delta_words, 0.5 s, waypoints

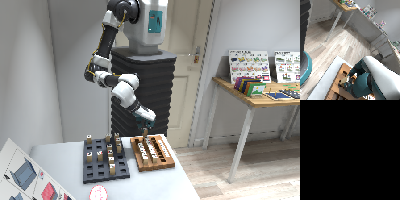R 19 522 825, 4 100 1, 97 -4 26, 3, tips 15 34 124, 16 58 125, 7 45 63, -10 42 56, -22 41 51. Base. Camera 578, 3 41 91, 100 -7 0

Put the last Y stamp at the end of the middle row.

R right 1 down 3 near 1 tipaway 0 close 3t501509498i502491497m500500500r500500500l500500500 B500500500
